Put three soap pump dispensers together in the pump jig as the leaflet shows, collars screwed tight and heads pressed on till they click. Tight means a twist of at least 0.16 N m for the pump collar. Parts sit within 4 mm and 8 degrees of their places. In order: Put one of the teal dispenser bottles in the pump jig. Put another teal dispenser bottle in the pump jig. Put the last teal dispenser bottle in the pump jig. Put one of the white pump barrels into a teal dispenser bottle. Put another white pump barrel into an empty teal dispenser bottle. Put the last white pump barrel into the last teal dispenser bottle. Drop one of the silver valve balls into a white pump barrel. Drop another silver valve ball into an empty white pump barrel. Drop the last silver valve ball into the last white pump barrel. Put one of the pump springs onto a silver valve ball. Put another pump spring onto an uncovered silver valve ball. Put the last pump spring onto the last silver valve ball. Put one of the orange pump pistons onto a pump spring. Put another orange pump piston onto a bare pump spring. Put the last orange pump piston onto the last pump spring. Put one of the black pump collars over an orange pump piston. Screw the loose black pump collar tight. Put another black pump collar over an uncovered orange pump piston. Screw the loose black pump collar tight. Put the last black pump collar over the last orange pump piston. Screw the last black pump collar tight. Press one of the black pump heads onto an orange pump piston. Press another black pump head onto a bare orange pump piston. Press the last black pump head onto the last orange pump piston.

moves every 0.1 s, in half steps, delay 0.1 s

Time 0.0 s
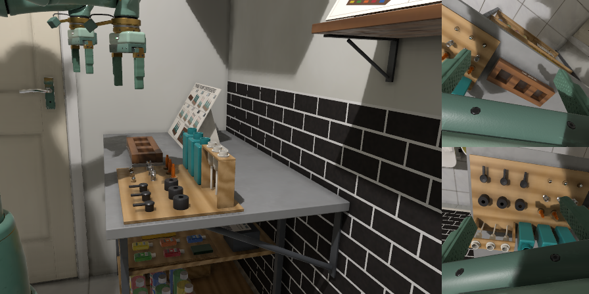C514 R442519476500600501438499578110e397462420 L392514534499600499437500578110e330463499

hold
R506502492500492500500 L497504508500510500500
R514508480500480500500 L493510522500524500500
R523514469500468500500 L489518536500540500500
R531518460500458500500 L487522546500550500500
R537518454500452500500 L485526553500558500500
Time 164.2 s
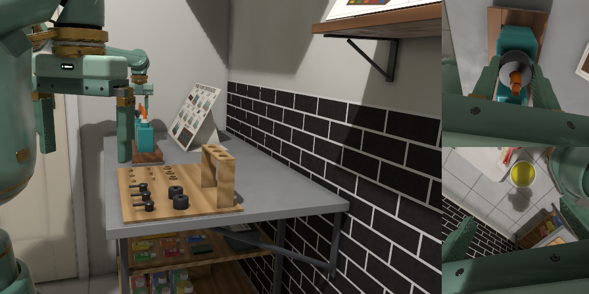C514 R455534364499600500404499529110e412506313 L419559613499600500599501487039e359491576

L503500500502612496500
L503500500502588496500
L503500500502542496500
hold
hold
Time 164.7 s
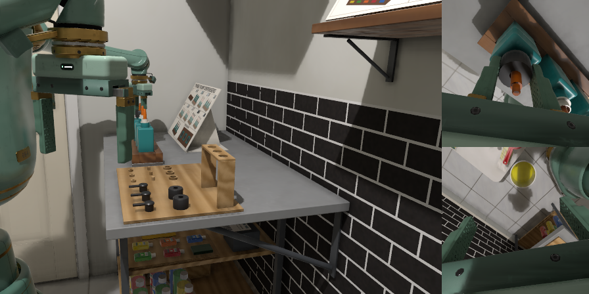C514 R455534364499600500404499529110e412506313 L419559613499600500574501433039e359490576

L503500500500500497510
hold
hold
hold
hold
hold
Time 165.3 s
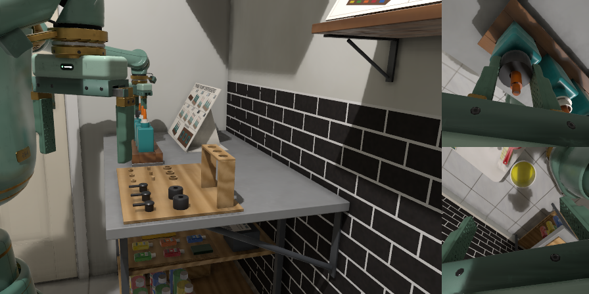C514 R456534364499600500404499529110e412506313 L420559613499600500574501432048e359490576

L497500500500492497500
L497500500499454498500
L497500500499414498500
L500498500499394498500
L500498500497392500500e500502497
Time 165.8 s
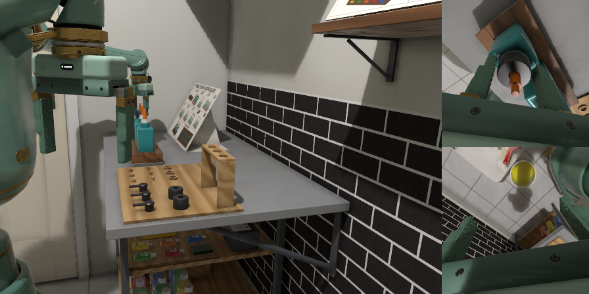C514 R456534364499600500404499529110e412506313 L420559613500600500595500470049e358490576

L500498500498392501500
L500500500498390501500
L499500498500390500500
L500498500499392498500
L500500500499392498500
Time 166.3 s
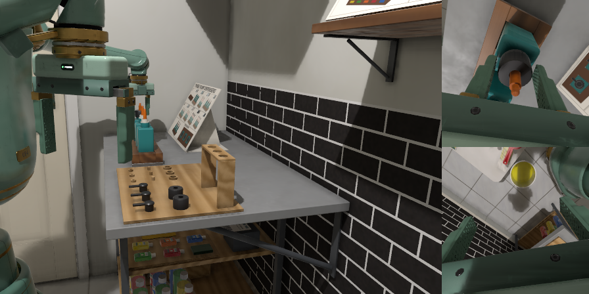C514 R456534364499600500404499529110e412506313 L420559613500600501576500565049e359489576

L500500500497390500500e500504497
L499498498497392500500
L499498498497392500500
L499500498498392501500
L500500500500392500500
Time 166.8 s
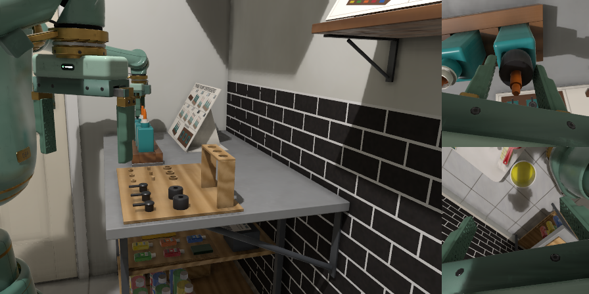C514 R456534364499600500404499529110e412506313 L420559613500600500474500597049e359489576

L500498500499392498500
L498498501499392498500
L498500501499390498500
L500500500499398498500e500504497
L500498500499436498500
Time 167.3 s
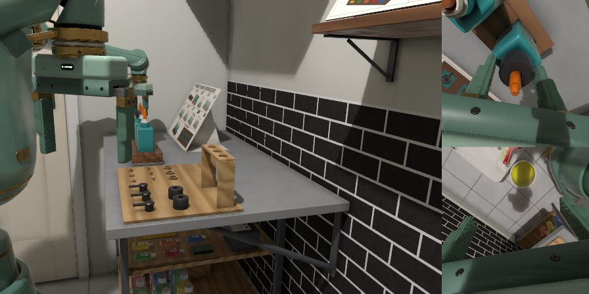C514 R456534364499600500404499529110e412506313 L419559613500600500408500539049e359488576

L500498500
L499500498
L499500498498500501460
L499500498498500501460
L500500500500500500460
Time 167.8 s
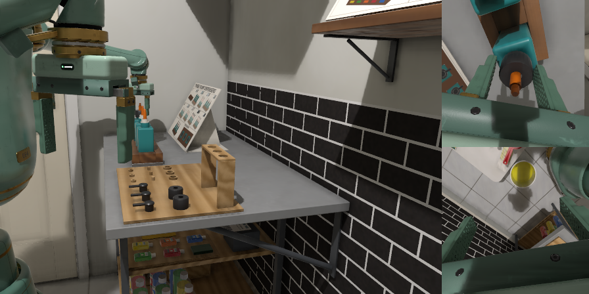C514 R456534364499600500404499529110e412506313 L420559613500600500402500521039e359489576

hold
L500500500500508500500
L500500500501544502500
L500500500503582500500
L500500500503600500500
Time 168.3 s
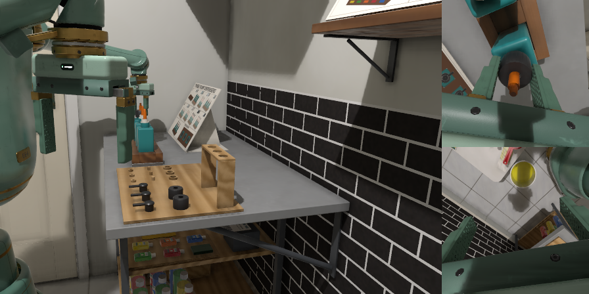C514 R456534364499600500404499529110e412506313 L420559613500600500413500550039e359489576

L500500500503602500500
L501500502503602500500
Re498500501 L501500502503604500500e499508498
L501500502503604500500
L501500502502602499500
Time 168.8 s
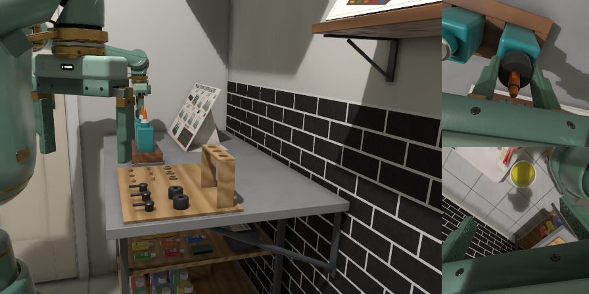C514 R456534364499600500404499529110e412506313 L420559613500600500482500598039e359489576

L498500501502602499500
L498500501504602499500
L501500502504604499500
L501500502504604499500e499506498
L501500502504602499500
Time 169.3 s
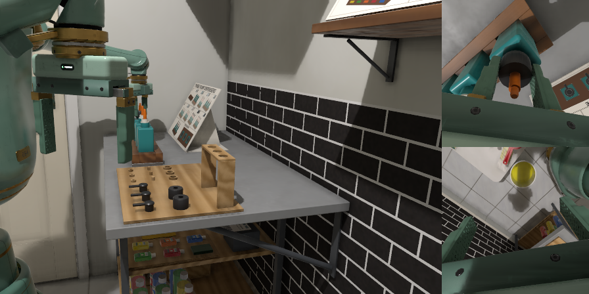C514 R455534364499600500404499529110e412506313 L419559613499600499571501571039e359489576

L501500502503602497500
L501500502503602497500
L501500502503602497500e492508497
L503500500503604497500
L503500500502598496500
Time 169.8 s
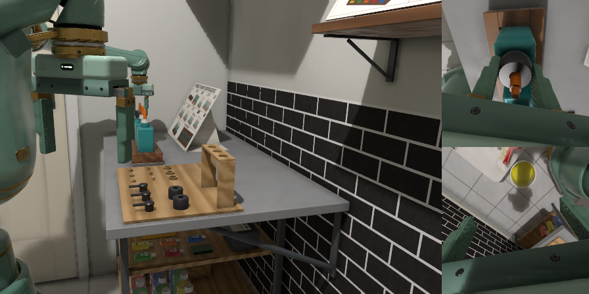C514 R456534364499600500404499529110e412506313 L419559613498600500599502483039e359490576

L503500500502560496500
hold
L503500500
L503500500499500496500
hold
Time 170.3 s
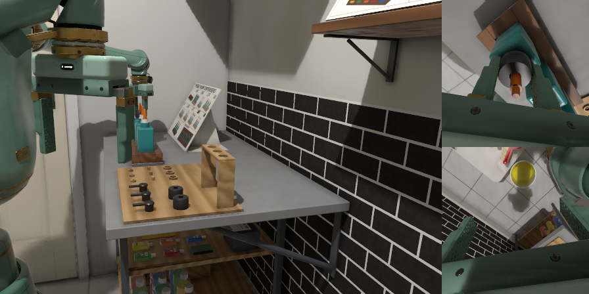C514 R456534364499600500404499529110e412506313 L419559613499600500586501449039e359490576

L502500499
L502500499500506497500
L502500499500540497500
L502500499500572497500
L502500499500556497500
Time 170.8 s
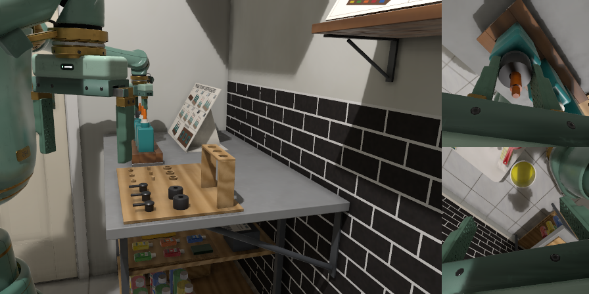C514 R456534364499600500404499529110e412506313 L419559613499600501568501427039e359490576

hold
hold
hold
L502500499499518498500
L502500499499532498500e497510497
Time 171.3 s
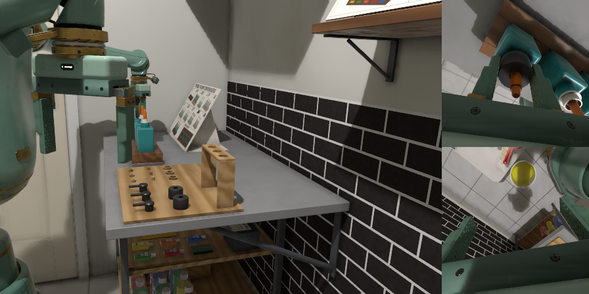C514 R456534364499600500404499529110e412506313 L419559613499600501557501418039e359490576

L500500500499524498500
hold
hold
L500500500500518497500
L500500500500532497500
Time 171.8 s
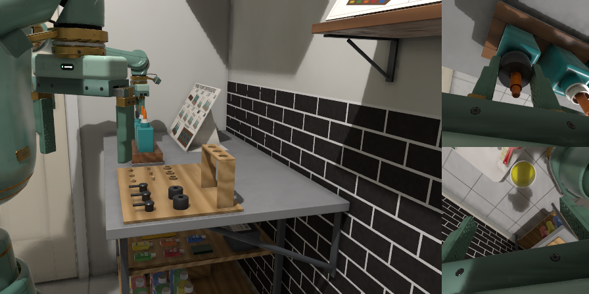C514 R456534364499600500404499529110e412506313 L419559613499600500543500410039e359491576

L500500500502524499500
hold
hold
L500500500499500498510
hold
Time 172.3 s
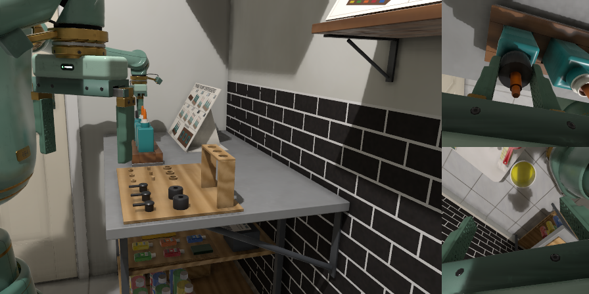C514 R456534364499600500404499529110e412506313 L419559613500600500533500406041e359491576

hold
L500498500
L500498500502492499500
L500498500500454500500
L500500500498412501500
